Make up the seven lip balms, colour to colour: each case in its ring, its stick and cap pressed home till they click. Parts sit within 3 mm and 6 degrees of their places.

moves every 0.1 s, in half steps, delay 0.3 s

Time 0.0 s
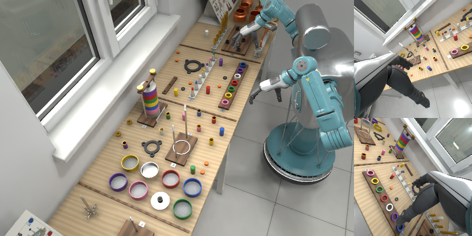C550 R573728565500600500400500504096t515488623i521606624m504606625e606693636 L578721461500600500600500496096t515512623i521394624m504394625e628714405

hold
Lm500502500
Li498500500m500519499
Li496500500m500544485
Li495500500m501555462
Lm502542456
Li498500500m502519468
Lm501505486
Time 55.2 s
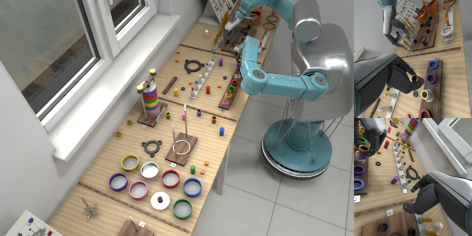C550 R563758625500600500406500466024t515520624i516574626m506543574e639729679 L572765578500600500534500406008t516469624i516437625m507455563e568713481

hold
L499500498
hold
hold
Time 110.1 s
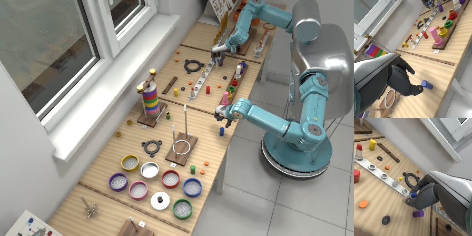C550 R543764581499600499414499551003t516535624i516560625m507545563e594714636 L536766469500600501564500424025t515481624i515425626m506456574e613730418

R608496532501538497500e545418500
R594498526501538497500e532442493
R573498519500536496500e521460489
R541500510500524496500e512474489
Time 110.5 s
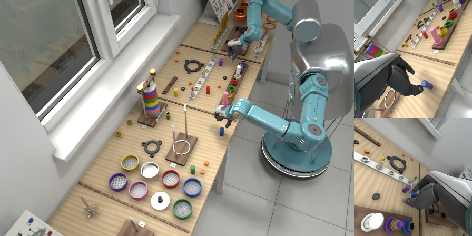C550 R565763590498600500430499572003t516535624i516560625m507545562e601702641 L536766469500600500564500424025t515481624i515425626m506456574e613730418

R517500503
hold
hold
R499510498
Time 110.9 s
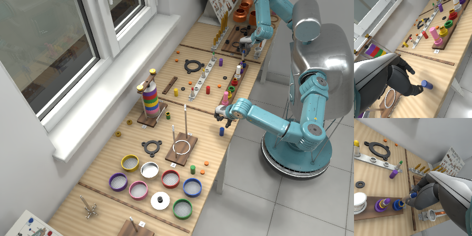C550 R580763594499600500449500586003t516535624i516560625m507545562e607692639 L536766469500600500564500424025t515481624i515425626m506456574e613730418

R501520497
R501522497
R502518499
R500516500
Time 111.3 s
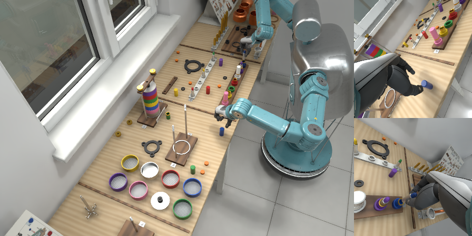C550 R581764594500600500450500586003t516535624i516560625m507545562e606693639 L536766469500600500565500424025t515481624i515425626m506456574e613730418

R500514500
R500510500
hold
hold
